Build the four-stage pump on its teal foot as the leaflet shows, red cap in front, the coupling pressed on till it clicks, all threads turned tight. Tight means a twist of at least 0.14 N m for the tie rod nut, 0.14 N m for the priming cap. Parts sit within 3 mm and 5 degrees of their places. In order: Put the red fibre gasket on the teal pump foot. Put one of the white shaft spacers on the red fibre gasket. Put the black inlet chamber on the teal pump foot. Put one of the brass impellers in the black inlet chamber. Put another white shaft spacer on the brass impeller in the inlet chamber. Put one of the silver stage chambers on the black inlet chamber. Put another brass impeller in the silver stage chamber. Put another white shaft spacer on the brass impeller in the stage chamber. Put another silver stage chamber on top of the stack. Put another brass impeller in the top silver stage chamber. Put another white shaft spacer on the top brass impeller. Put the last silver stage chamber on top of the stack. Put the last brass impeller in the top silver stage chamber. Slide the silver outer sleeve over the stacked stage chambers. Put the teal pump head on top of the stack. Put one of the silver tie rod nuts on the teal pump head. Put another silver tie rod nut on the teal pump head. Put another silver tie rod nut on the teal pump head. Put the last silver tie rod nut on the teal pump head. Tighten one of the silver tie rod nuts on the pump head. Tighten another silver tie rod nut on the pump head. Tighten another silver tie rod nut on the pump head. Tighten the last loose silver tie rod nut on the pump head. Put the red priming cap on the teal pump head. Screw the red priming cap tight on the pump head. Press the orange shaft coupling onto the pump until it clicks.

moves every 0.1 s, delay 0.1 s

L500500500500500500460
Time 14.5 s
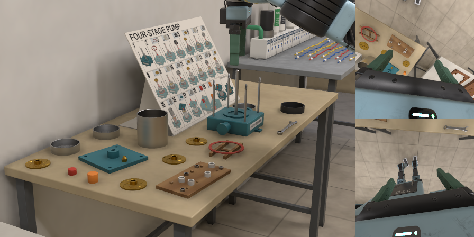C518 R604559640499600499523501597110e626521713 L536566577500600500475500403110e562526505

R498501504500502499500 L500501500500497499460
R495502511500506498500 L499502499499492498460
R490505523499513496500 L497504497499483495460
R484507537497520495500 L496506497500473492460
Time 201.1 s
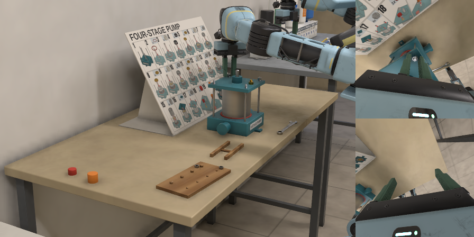C518 R619598848500600500576500565102e687567820 L548616748500600500597500523020e566570674

L500492500
L499485498
L495480491500501500500
L489479480500503500500
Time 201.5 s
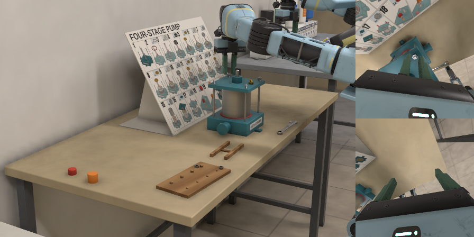C518 R619598848500600500576500565102e687567820 L548613748500600500597500523020e567568674

L481483466500504500500
L477488454500505499500e481491457
L480491445500507499500
L487490441500507500500
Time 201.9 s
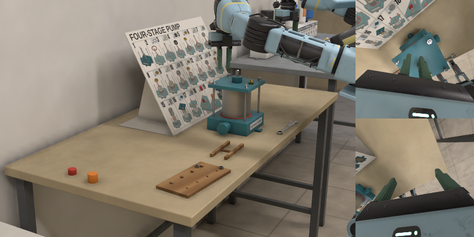C518 R619598848500600500576500565102e687567820 L541605734500600500599500517020e561564661

L500492440499507500500
L510491441500507499500
L517492442500507499500
L520493442499507500500
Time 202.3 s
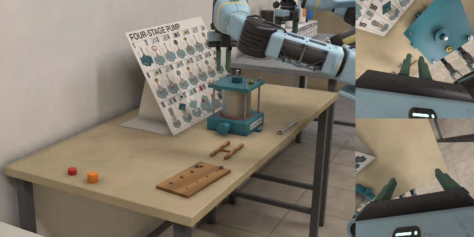C518 R619598848500600500576500565102e687567820 L539601708500600500600500506020e555563633

L520494446499506499500
L518494453500505499500e508501454
L513495466500504499500e508499467
L508497479499502499500
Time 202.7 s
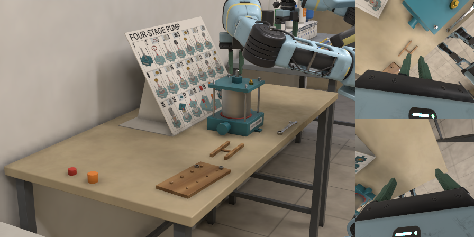C518 R619598848500600500576500565102e687567820 L548599684500600501600500497020e557564609

L504499491
hold
hold
hold
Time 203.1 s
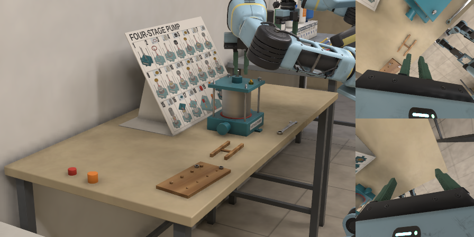C518 R619598848500600500576500565102e687567820 L550598678500600500600500495020e559564604

hold
B501503500
B502509500
B503515499
B504520499
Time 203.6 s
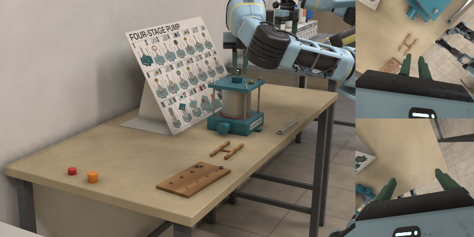C518 R617598846500600500576500565102e686567819 L549598677500600499600500495020e558564603

B505525499
B506529499
B507531498
B507533498
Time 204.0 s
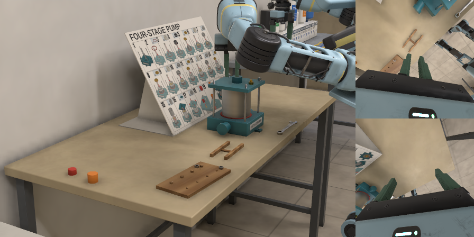C518 R610598837500600500577500564102e679567810 L541598668500600500600499495020e550564596

B507535499
B508535499
B508533499
B507531498
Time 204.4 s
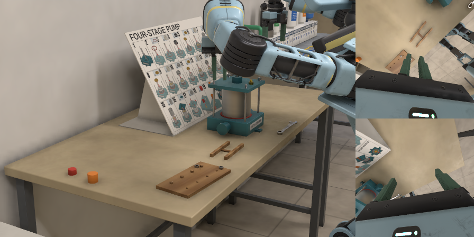C518 R600598826500600500577500564102e670567799 L530598657501600500600499494020e539564585

B506528498
B505523499
B503518500
B502513500
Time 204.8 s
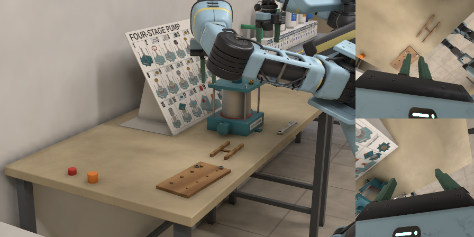C518 R593598817500600500577500564102e661567789 L522598648501600500600499494020e530564576

B502508499
hold
hold
hold
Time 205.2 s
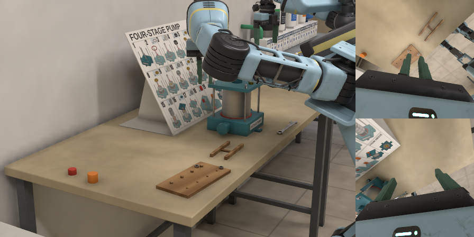C518 R591598815500600500577500564102e659567786 L520598646501600500600499494020e528564573

hold
hold
hold
hold
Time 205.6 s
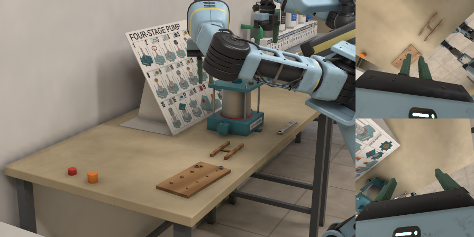C518 R591598815500600500577500564102e659567786 L520598647501600500600499494020e528564573

hold
L502507496
L504516492500499500500
L506529485
L509540479500498500500
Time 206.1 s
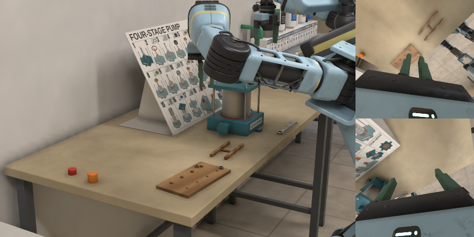C518 R591598815500600500577500564102e659567786 L521601645500600500600500494020e528566571

L511549474
L512553472500498500500
L513554471500497500500e514521468
L513554472501497500500e517519468
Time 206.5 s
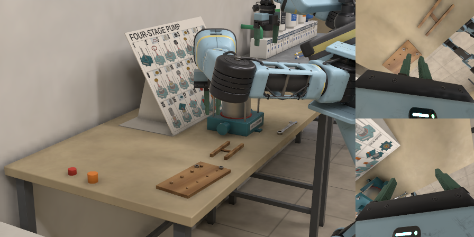C518 R591598815500600500577500564102e659567786 L525619636500600500600500496020e531576558

L511551475501498500500e516518473
L509546479500498500500
L505535488
L502522496
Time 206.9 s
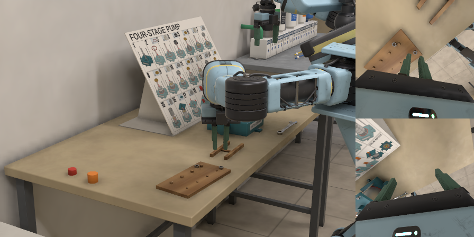C518 R591598815500600500577500564102e659567786 L530642624500600500600500500020e538584547

L501510499
hold
hold
hold
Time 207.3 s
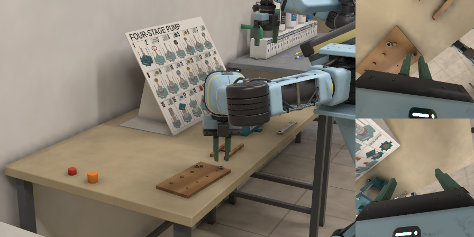C518 R591598815500600500577500564102e659567786 L531651622500600500600500501020e539586546

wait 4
L500500501
hold
hold
hold
L500505499500501500500
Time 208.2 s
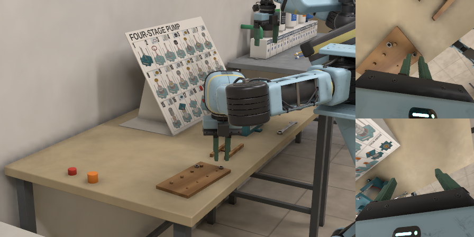C518 R591598815500600500577500564102e659567786 L531651623500600500600500501020e538586546

L500511499500502500500
L500515499
L500516500
L500513500
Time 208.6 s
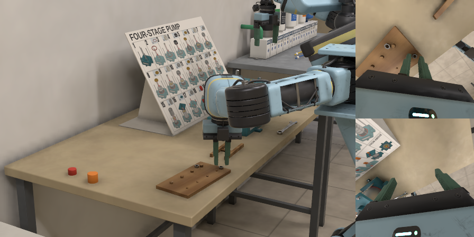C518 R591598815500600500577500564102e659567786 L531654622500600500600500499020e538587546

L500509500500500500480
L500506500
hold
hold
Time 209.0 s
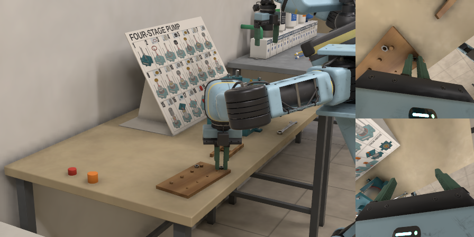C518 R592598815500600500577500564102e659567786 L531657622500600500600500499013e538588547

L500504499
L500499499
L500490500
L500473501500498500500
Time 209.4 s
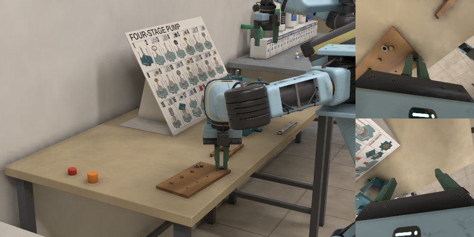C518 R591598815500600500577500564102e659567786 L531657622500600500600500499012e538588547

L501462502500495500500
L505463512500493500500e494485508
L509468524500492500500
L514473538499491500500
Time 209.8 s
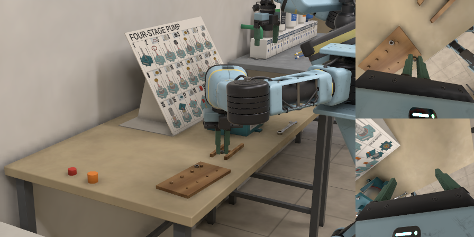C518 R591598815500600500577500564102e659566786 L532643625500600501600500506013e538584547

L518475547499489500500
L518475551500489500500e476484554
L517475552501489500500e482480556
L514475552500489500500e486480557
